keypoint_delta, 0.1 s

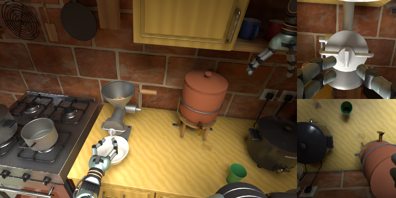R 478 335 604, 0 100 0, -99 0 14, 126, tips 0 -75 146, 12 74 147, -12 74 147. L -166 683 524, 14 0 99, -99 1 14, 29, tips 0 23 145, 12 -23 146, -12 -23 147. Camera 874, 2 63 78, 100 -3 0

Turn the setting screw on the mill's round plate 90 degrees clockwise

R500500500500500501500500501 L502500512505501499495501501t500498500i500503500m500503500
